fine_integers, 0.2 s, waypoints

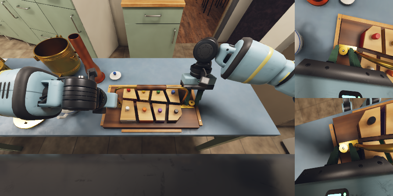R 446 -187 782, -42 1 -91, 0 100 1, 31. L 444 155 784, 42 -1 -91, -5 -100 -1, 31. Base. Head 0 58. Camera 212 0 1199, 52 0 -85, 0 -100 0
44636,-18668,78219,-19,-27099,-87,3119,44390,15525,78444,30655,-847,6682,3133,0,0,0,-7,10205

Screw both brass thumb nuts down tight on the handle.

44590,-18736,78222,-3391,-26969,-827,292,44435,15639,78394,30164,-3367,6506,33,7,-8,0,-18,10200
